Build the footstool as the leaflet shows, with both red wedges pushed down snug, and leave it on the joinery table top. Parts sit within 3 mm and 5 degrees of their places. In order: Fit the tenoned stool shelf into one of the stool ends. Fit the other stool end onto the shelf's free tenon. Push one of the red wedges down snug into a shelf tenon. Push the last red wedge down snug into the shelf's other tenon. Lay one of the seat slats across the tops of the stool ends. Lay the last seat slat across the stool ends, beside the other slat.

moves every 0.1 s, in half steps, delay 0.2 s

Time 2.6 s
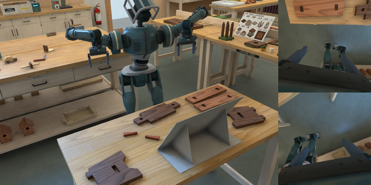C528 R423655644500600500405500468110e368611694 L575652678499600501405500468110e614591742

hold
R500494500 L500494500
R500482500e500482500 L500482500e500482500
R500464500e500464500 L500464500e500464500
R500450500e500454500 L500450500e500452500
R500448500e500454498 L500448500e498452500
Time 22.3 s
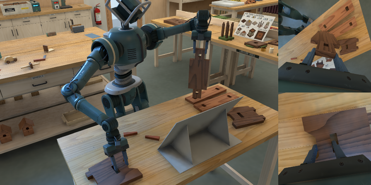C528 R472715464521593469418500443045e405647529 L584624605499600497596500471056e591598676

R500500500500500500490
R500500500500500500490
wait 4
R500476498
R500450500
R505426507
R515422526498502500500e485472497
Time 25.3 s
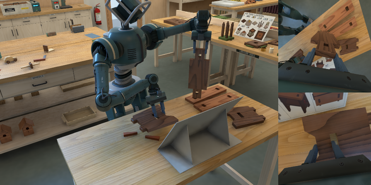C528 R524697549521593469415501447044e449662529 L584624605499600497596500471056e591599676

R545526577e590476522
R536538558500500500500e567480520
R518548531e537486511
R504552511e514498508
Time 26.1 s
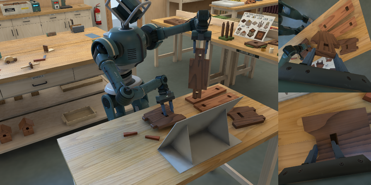C528 R537712571521593469415501447044e474656535 L584624605499600497596500471056e591598676

R500508500
hold
hold
R498502500500500500510
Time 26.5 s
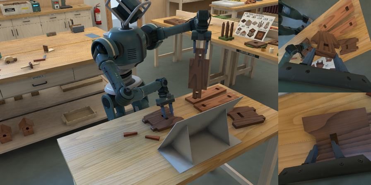C528 R537716571520593468415500447044e474658535 L584624605499600497596500471056e591598676

R498502500500500500509
hold
R500500500
R500496500
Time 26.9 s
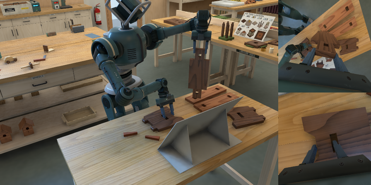C528 R537716571520593469415500447053e474658535 L584624605499600497596500471056e591598676

R500476500
R500452500
R500434500e517460482
R498428498e521450480 L498494500
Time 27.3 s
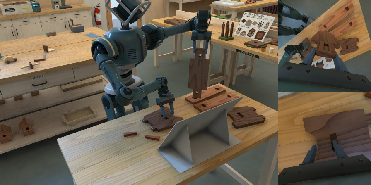C528 R537713571520593469415500447053e474657535 L584624605499600497596500471056e591598676

R494428491e512448475 L493484495500504500500e497482496
R484432481e501442471 L483472487500506500500e492466491
R471432465e481442463 L467468478500510500500e487454484
R461432455 L456472470500516500500e484452479
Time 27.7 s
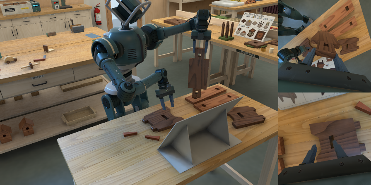C528 R536696570520593468415500447053e476645529 L583622604498600496595501469056e590595676

R455434447 L450478465498518500500e479448477
R453436444 L450484463498520500500e477446476
R450438442 L448488463500520500500e474448472
R450438442 L446488463500520498500e472450471
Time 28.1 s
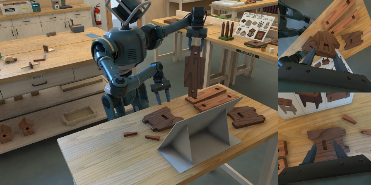C528 R527682559520593469415500447053e466635521 L573618597497600496591501458056e586585671

R450440442 L446492463498520500500e472458469
R450440440 L446494461498520500500e477472464
R450442440 L446496461500520500500e482486457
R448444439 L444496462500520500500e483492454
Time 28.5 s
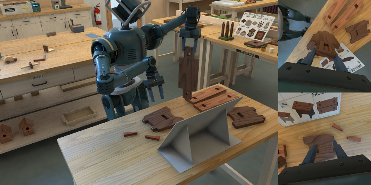C528 R518671549520593468415500447053e454629516 L563617590496600496585501447056e582578666

R448444439 L444498462498520500500e483494454
R448444439500502500500 L442500460498520500500e483496452
R448448439 L442502460498522500500e480498451
R447448437 L442506460500522502500e476500452
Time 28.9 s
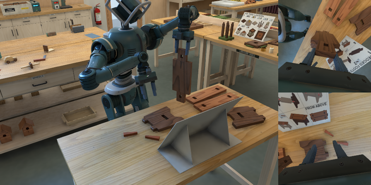C528 R507659536520593468415500447053e435621514 L552617582495600495576500435056e578576657

R445450435 L441508458498522502500e475500452
R445452435 L441510458498522500500
R443458436 L441514458498522500500
R445466437 L442520460498520500500
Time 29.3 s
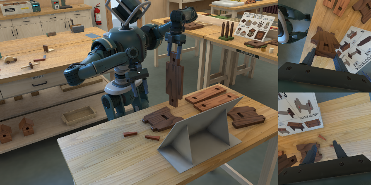C528 R496649523520593468415501447053e417617517 L540619574493600495565501424056e573576646

R458484449 L455528468498516500500
R471500467 L470530479498512500500
R487506484 L486520492500506500500
hold
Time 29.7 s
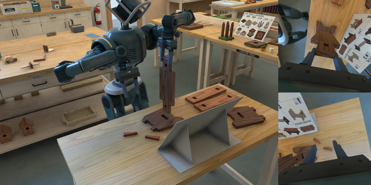C528 R485643510520593468415501447053e403615523 L528625566492600495553500415056e568578635

R500500500
hold
hold
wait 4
L498506502
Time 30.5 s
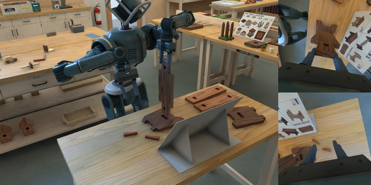C528 R485644510520592468415500447053e402615523 L528626566492600495553500415056e568579635

L499516504500500502500
L499520504
L498518502
L498510500500502500500
hold
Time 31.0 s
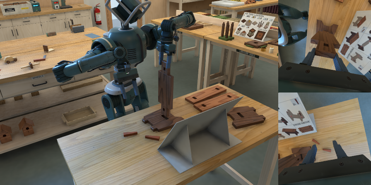C528 R485644510520592468415500447053e402615523 L528629566491600495553500415056e569580635

hold
L500498502
hold
hold
L500504500
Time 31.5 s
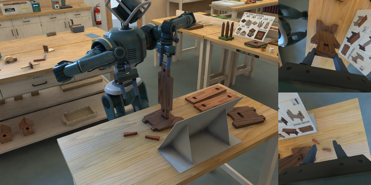C528 R485644510520592468415500447053e402615523 L528631567491600495552500415056e570581635

L500512500
L500518502
L502520502
L500520500e502504500
L500518500e500502498
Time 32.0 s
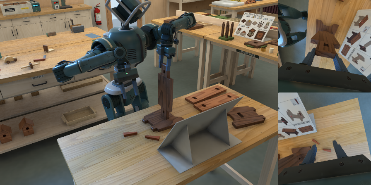C528 R485644510520592468415500447053e402615523 L528633567491600495552500415056e570582635

L498510500e500500498
hold
hold
hold
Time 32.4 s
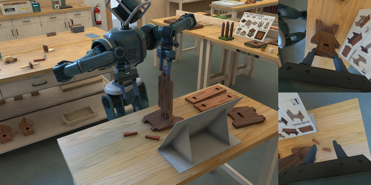C528 R485644510520592468415500447053e402615523 L528637567491600495552500415056e571583634

L521492512497500507500
L541486525492500514500
L560484537488500521500
L569486544486500523500
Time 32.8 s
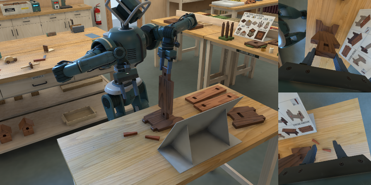C528 R485644509520593468415500447053e402615523 L530636568488599494552501415056e572584636

L574490547486498523500
L576494547486498523500e545538595
L576500547486500525500
L576504547486500525500
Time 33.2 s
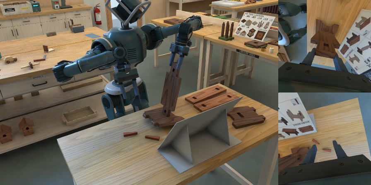C528 R485644510520592468415500447053e402615523 L544634577472594483552500415056e585591654

L576510547486498523500
L574516547486498523500
L574520545486498523500
L572526545488498523500
